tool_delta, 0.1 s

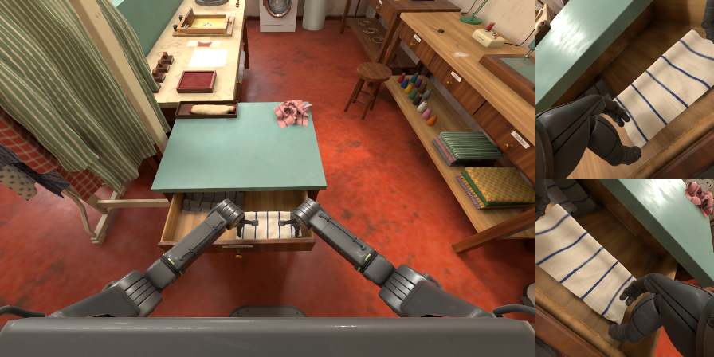R 106 763 306, 0 94 -34, -1 34 94, 39, tips 12 13 104, 20 65 105, 5 65 105, -8 34 55, -17 33 50. L -103 762 305, 1 94 -33, 1 -33 -94, 40, tips 13 -13 104, 20 -65 105, 6 -66 105, -8 -34 55, -18 -33 50. Base. Head 0 54. Camera 1499, 0 81 58, 100 0 0

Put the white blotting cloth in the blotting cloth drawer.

R500499498500500500500t500500500i500500500m500500500l500499500 L500501498500500500499t500500500i500500500m500500500r500500499l499500500 B500500500 E501500
